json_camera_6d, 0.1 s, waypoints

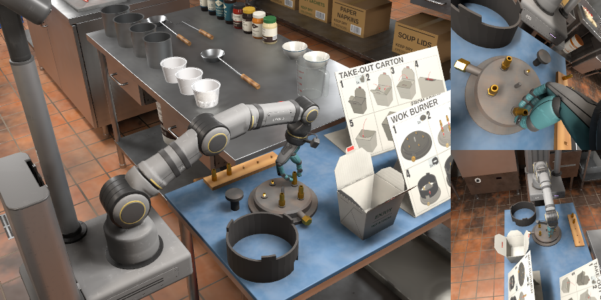R 207 75 1600, 43 74 52, -90 40 18, 15, tips 13 27 105, 20 55 105, 5 54 105. Base. Camera 1906, -5 -83 -55
{"arm": {"position": [0.207, 0.075, 1.600], "rotation": [0.075, 0.546, -0.834, -0.901, 0.395, 0.178], "gripper": 0.015, "thumb": [0.013, 0.027, 0.105], "index": [0.020, 0.055, 0.105], "middle": [0.005, 0.054, 0.105]}, "base": [0.000, 0.000, 0.000]}

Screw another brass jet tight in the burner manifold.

{"arm": {"position": [0.207, 0.075, 1.599], "rotation": [0.079, 0.546, -0.834, -0.901, 0.398, 0.175], "gripper": 0.009, "thumb": [0.012, 0.031, 0.105], "index": [0.020, 0.051, 0.105], "middle": [0.005, 0.054, 0.105]}, "base": [0.000, 0.000, 0.001]}
